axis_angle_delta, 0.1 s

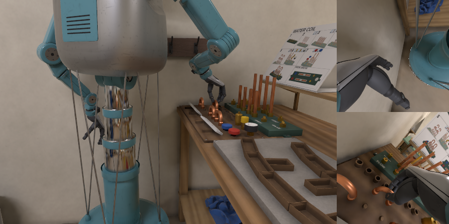R 441 -273 832, 0 0 -100, 61 -79 1, 10, tips 15 33 124, 21 59 126, 4 59 125. L 71 255 622, -52 0 -85, -85 0 52, 96, tips 15 12 123, 21 -106 124, 4 -106 125. Base. Camera -720 -690 1078, 83 50 -25, 52 -85 0

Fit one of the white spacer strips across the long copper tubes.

right position: 0.0 0.0 -0.3; rotation: -0.55 -0.83 0.08 0.1; gripper: 0.0; thumb: 0.1 0.9 -0.3; index: 0.0 -0.8 -0.2; middle: 0.0 -0.3 -0.1
left rotation: 0.15 -0.93 0.33 0.1
base: 0.0 0.0 0.0
